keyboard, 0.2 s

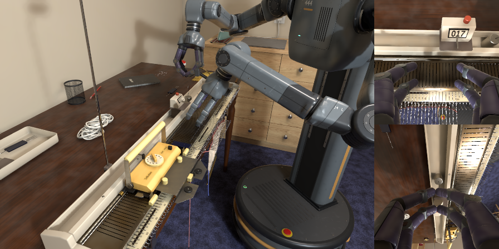R 6 362 1105, -11 95 -30, 93 0 -36, 0, tips 22 -11 171, 22 7 169, -22 8 170, -22 -8 170. L 50 450 905, -42 89 17, 37 0 93, 89, tips 22 54 176, 22 -54 175, -22 -54 176, -22 54 176. Camera 1278, 1 48 88, 100 -1 0

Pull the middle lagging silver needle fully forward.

R> f10 s6 z26 thumb 0 -7 2 index 0 8 2 middle 0 8 2 ring 0 -9 2 L> d2 s1 x1
